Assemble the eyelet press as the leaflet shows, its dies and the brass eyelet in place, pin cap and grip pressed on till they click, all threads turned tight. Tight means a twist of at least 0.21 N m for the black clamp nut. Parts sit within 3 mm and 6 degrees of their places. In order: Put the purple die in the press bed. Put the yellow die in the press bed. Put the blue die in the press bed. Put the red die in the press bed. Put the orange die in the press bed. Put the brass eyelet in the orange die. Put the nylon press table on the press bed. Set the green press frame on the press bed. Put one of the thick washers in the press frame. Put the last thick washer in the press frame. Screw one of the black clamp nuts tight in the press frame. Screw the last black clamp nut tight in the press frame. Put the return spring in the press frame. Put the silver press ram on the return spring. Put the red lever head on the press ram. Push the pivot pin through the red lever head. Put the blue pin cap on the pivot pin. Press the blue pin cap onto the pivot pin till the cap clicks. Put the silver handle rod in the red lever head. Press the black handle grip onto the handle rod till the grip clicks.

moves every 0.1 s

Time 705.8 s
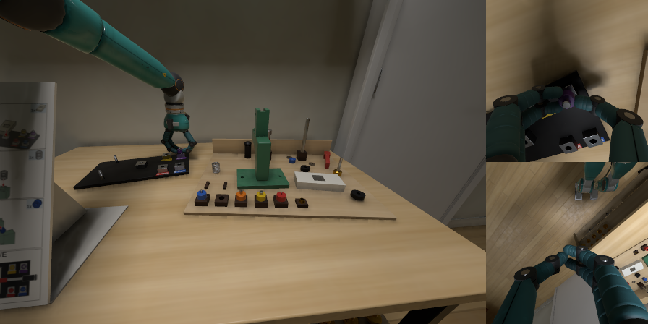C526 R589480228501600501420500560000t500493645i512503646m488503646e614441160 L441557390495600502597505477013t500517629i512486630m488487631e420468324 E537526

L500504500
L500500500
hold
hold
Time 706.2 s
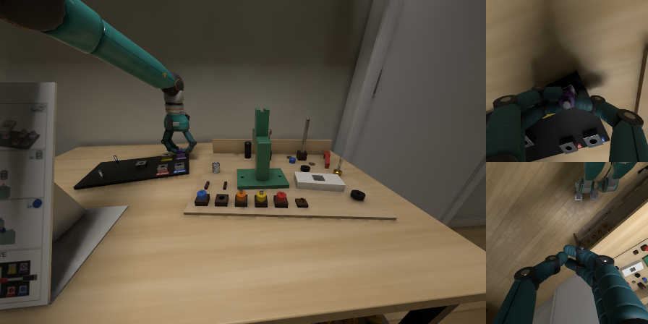C526 R589480228501600501420500560000t500493645i512503646m488503646e614441160 L441557390495600502597505477013t500517629i512486630m488488631e420468324 E537526

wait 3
Lt500496499i500505497m500504498
Lt500499500i500502499m500501499
Lt500501500i500499500m500499500
Lt500502500i500498500m500498500
Lt500504500i500496500m500496500
hold
Li500497500m500497500
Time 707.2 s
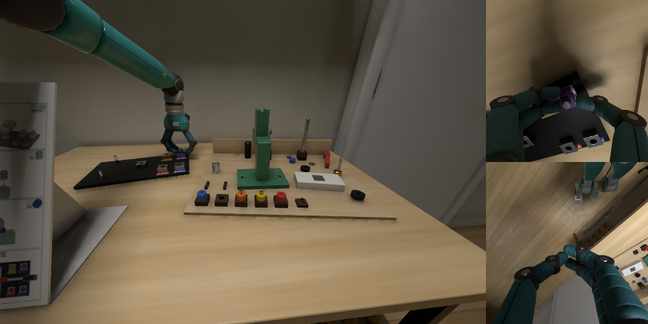C526 R589480228501600501420500560000t500493645i512503646m488503646e614441160 L441557390495600502597505477020t500521629i512483630m488484631e420468324 E537526

Lt500499500i500498500m500497500
Lt500501500i500496500m500495500
L500499500
L501497500
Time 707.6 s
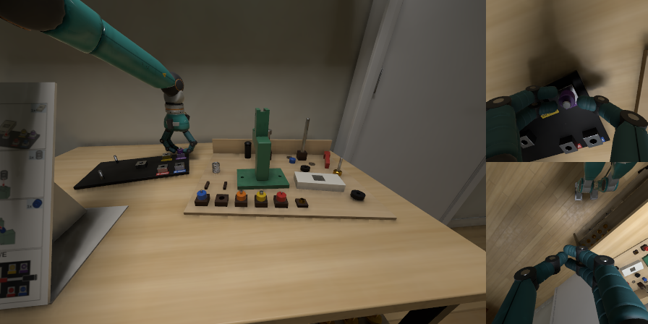C526 R589480228501600501420500560000t500493645i512503646m488503646e614441160 L441557390495600502597505477026t500522629i512479631m488479631e420468324 E537526

L501491500
L501484499t500502501i500498500m500498500
L505473496500502500500i500498500m500498500
L510468490500504500500
